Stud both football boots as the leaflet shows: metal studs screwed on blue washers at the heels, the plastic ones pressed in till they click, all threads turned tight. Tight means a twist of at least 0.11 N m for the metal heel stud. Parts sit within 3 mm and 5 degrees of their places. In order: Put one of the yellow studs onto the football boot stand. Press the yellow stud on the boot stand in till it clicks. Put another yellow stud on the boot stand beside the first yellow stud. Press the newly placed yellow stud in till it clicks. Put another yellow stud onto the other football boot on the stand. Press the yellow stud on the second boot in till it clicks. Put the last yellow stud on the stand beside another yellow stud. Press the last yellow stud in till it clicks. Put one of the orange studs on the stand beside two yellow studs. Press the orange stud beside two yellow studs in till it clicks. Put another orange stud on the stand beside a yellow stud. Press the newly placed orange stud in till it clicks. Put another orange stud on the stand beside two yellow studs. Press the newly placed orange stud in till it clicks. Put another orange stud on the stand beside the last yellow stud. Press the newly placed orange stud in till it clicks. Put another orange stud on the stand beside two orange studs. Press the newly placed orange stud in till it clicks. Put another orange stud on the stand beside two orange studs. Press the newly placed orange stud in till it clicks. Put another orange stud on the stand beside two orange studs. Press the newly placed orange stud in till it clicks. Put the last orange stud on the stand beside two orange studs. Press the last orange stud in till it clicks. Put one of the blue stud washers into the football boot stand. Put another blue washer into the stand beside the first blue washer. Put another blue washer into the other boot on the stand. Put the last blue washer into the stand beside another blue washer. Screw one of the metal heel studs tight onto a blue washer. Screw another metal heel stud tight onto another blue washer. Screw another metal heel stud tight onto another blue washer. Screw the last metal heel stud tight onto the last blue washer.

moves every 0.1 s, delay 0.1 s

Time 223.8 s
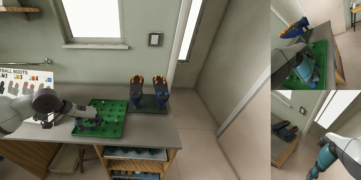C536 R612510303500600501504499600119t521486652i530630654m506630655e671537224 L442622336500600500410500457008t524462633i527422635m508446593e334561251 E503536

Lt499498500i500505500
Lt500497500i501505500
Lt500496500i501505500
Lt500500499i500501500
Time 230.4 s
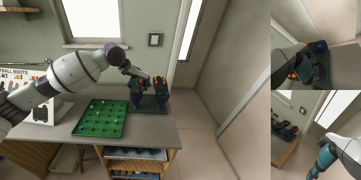C536 R612510303500600501504499600119t521486652i530630654m506630655e671537223 L506588369500600500410500457006t524462634i527427636m508445582e384567313 E503536

Lt500508500i499489499m500500508
Lt500506501i499492500m500500506
Lt500502499i499495500m500500504
hold
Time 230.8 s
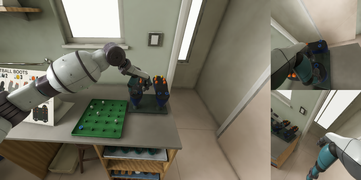C536 R612510303500600501504499600119t521486652i530630654m506630655e671537223 L506588369500600500410500457020t524470634i526415635m508446591e384567313 E503536

Lm500500501
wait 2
L500499500
L500496500
L500495500
hold
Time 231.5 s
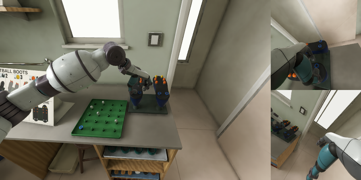C536 R612510303500600501504499600119t521486652i530630654m506630655e671537223 L506587369500600500410500457020t524470633i525414635m508446592e384567313 E503536

hold
hold
L500494500
L499486499
L496476498
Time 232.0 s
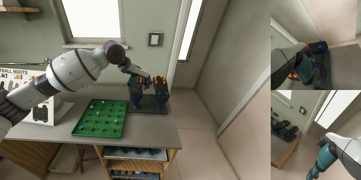C536 R612510303500600501504499600119t521486652i530630654m506630655e671537223 L506585369500600500410500457020t524470633i525414635m508446592e384567313 E503536

L491472496e494483500
L478474491
L464481485
L453490481
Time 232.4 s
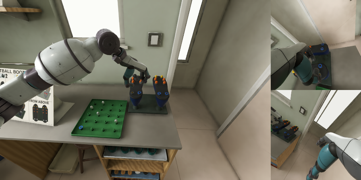C536 R612510303500600501504499600119t521486652i530630654m506630655e671537223 L502576367500600500410500457020t524470633i525414635m508446592e381561313 E503536

L449495480
L448501480
L449505480e458497460
L451513480e460498458
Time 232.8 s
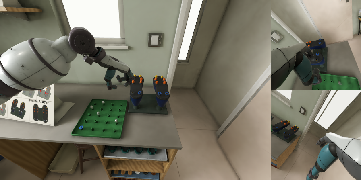C536 R612510303500600501504499600119t521486652i530630654m506630655e671537223 L479573358501600501410501457020t524470633i525414635m508446592e365561300 E503536

L453520481e463501456
L456528482e465501454
L457530483
L458533483
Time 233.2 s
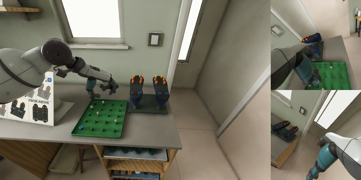C536 R612510303500600501504499600119t521486652i530630654m506630655e671537223 L462580351500600501410501457020t524470633i525414635m508446592e349560281 E503536

L459532483
L459532483
L459532483
L460532484
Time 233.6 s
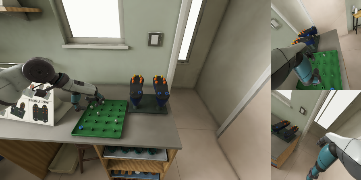C536 R612510303500600501504499600119t521486652i530630654m506630655e671537223 L443595343500600500410501457020t524470633i525414635m508446592e337558261 E503536

L463531485
L472528489
L481525492
L490521496
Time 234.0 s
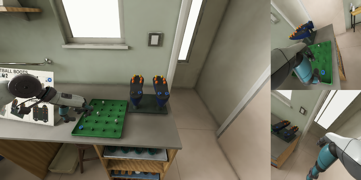C536 R612510303500600501504499600119t521486652i530630654m506630655e671537224 L430608338501600500410501457020t524470633i525414635m508446592e331553245 E503536

L496517499
L499513500
L500509500
L500504500
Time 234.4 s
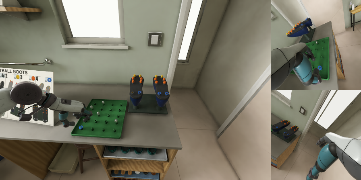C536 R612510303500600501504499600119t521486652i530630654m506630655e671537223 L428614337500600500410500457020t524470633i525414635m508446592e330553242 E503536

hold
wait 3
L500507499t500499500
L500514499t500498500i500503499m500500499
L500516499t500499500i500502500m500500501
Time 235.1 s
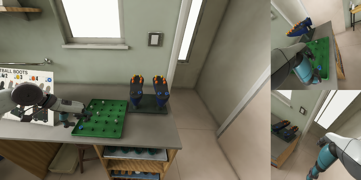C536 R612510303500600501504499600119t521486652i530630654m506630655e671537224 L428615337500600500410500457020t524470633i525414635m508446592e330553242 E503536

L500513500i500501500
L500510500t500497499i500502499m500500498
L500507500t499500500i500501500m500499500
Lt500499500i501502500m500500499
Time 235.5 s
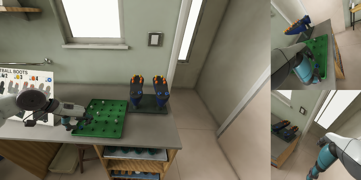C536 R612510303500600501504499600119t521486652i530630654m506630655e671537224 L428621337500600500410500457018t525469633i525416635m508446593e331555242 E503536

Li500500501m500500501
Lm500500501
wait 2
Lt499497501i500504500
Lt500496501i501505500
Lt500496500i501505500
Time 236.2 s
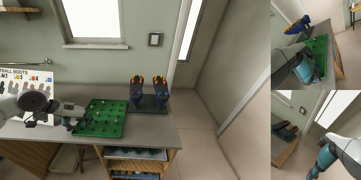C536 R612510303500600501504499600119t521486652i530630654m506630655e671537224 L428622337500600500410500457015t524466633i526418636m508445593e331555242 E503536

Lt500497500i501505500
Li500505500
Lt500498500i500505500
Lt500498500i500505500
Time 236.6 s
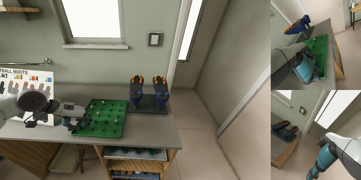C536 R612510303500600501504499600119t521486652i530630654m506630655e671537224 L428622337500600500410500457007t524462634i527425636m508445593e331555242 E503536

Lt500496500i501505500
Lt500496500i501505500
Lt500499499i500502499
Lt500497497i500503497m500500497
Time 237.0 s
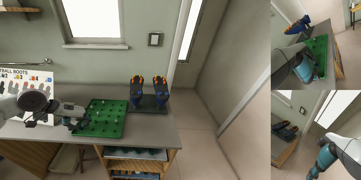C536 R612510303500600501504499600119t521486652i530630654m506630655e671537224 L428622337500600500410500457003t524460634i527429637m508445593e331555242 E503536

Lm500501496
Lt501495498i501505498
Lm500500496
L500500500m500500496
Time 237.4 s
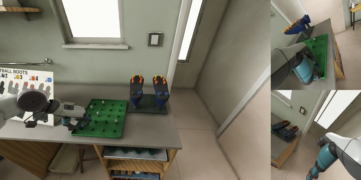C536 R612510303500600501504499600119t521486652i530630654m506630655e671537224 L428622337500600500410500457003t524461633i527429636m509446589e331555242 E503536

Lm500500496
Lt500495498m500500496
hold
Lm500499497
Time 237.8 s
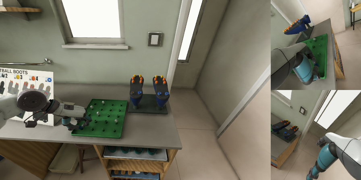C536 R612510303500600501504499600119t521486652i530630654m506630655e671537224 L428622337500600500410500457003t524461634i527429636m509446585e331555242 E503536

hold
hold
hold
L500499500
L500495500
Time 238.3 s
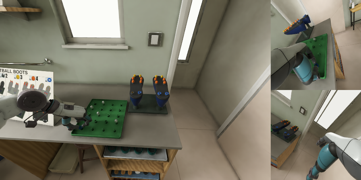C536 R612510303500600501504499600119t521486652i530630654m506630655e671537224 L428622337500600500410500457004t524461634i527429636m509445581e331555242 E503536

L500490500
L500485500
L505478502e501495505
L512470506
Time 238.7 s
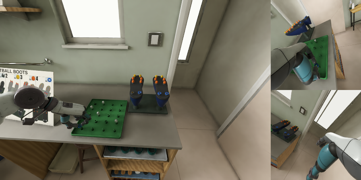C536 R612510303500600501504499600119t521486652i530630654m506630655e671537224 L428618337500600500410500457004t524461634i527429636m509445581e330554242 E503536

L521464511500499500500
L531463515500497500500
L537463518500496500500
L539464518500496500500
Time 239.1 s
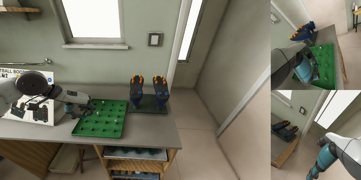C536 R612510303500600501504499600119t521486652i530630654m506630655e671537224 L438603341500600500411500454004t524461634i527429636m509445581e333556250 E503536

L539464519500496500500e521510545
L540465519500496500500e523504547
L540465519500496500500e526501548
L540465518500496500500e529501547
